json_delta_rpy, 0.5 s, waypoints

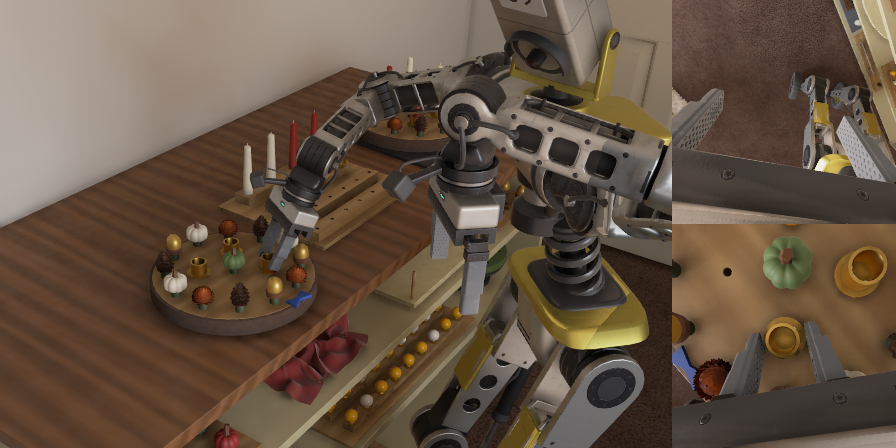R 450 -205 61, 41 11 -90, 27 -96 0, 39. L 296 341 356, 0 0 -100, 0 -100 0, 110. Base. Camera 608 1184 914, -17 -86 -49, -98 18 3

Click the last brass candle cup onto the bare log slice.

{"right": {"position": {"x": -1.0, "y": -1.5, "z": 24.5}, "rotation": {"roll": -0.1, "pitch": 0.1, "yaw": 0.0}}, "left": {"position": {"x": -0.3, "y": 0.0, "z": -0.3}}}
